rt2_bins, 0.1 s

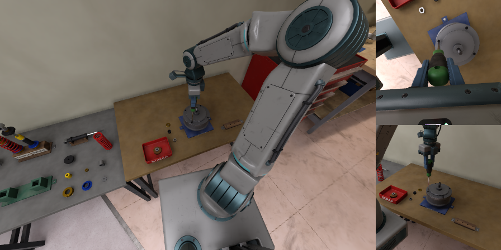R 469 4 280, 0 0 -100, 98 -18 0, 31. Base. Head -12 55. Camera -7 134 797, 55 -12 -82, -22 -98 0

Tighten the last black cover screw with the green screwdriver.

0 128 128 128 127 127 173 205 128 128 128 128 128
